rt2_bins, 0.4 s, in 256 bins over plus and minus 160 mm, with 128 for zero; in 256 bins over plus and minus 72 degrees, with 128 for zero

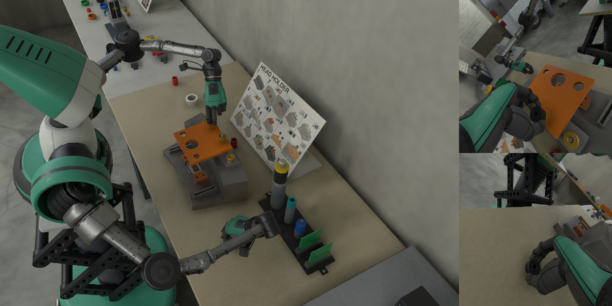R 463 -274 20, 0 1 -100, -64 77 1, 25, tips 16 27 124, 24 66 125, 7 68 125, -10 43 56, -22 42 51. L 497 134 226, 2 1 -100, 21 98 1, 26, tips 17 -27 124, 24 -67 125, 6 -68 125, -10 -41 57, -22 -41 51. Base. Camera 277 -881 1168, 18 65 -74, 96 -28 -1

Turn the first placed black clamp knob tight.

0 128 128 128 128 128 128 229 128 128 128 128 128 128 128 128 128 128 128 128 128 128 128 128 127 128 129 128 37 226 129 122 126 127 131 128 128 131 127 127 127 127 128 128 128 128 128 128
